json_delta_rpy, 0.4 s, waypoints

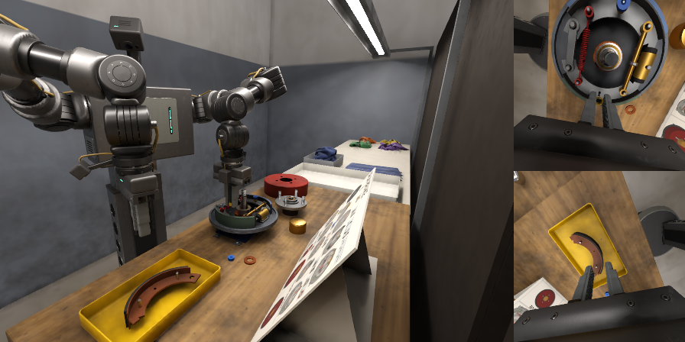R 553 -203 172, 0 0 -100, -100 5 0, 22. L 486 89 121, -4 0 -100, 97 24 -4, 13. Base. Camera 1039 -355 425, -68 68 -27, 70 71 2

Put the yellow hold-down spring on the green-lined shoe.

{"right": {"position": {"x": -0.5, "y": -0.1, "z": 0.2}, "rotation": {"roll": -0.1, "pitch": -0.1, "yaw": 0.0}}, "left": {"position": {"x": -0.5, "y": -0.2, "z": -7.8}, "rotation": {"roll": 0.3, "pitch": -0.4, "yaw": -0.1}, "grip": 0.00}, "base": {"forward": -1.1, "left": 0.0, "turn_left": 0.0}}
